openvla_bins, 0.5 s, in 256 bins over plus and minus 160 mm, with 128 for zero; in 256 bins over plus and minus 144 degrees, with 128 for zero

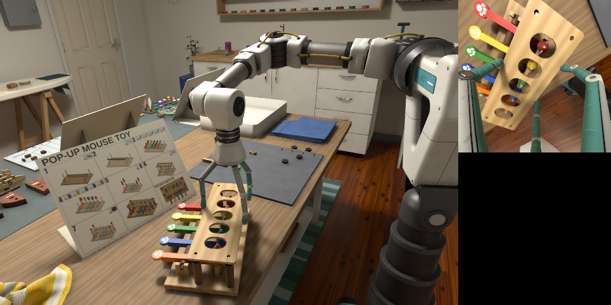R 10 151 830, 6 91 41, 99 1 -16, 129, tips 0 -81 199, 53 38 202, -54 38 202. Base. Camera 612, -4 -90 -44

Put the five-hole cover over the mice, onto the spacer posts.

128 137 133 128 128 128 167 128 128 128 128 128 128 128 128 128 128 128 128
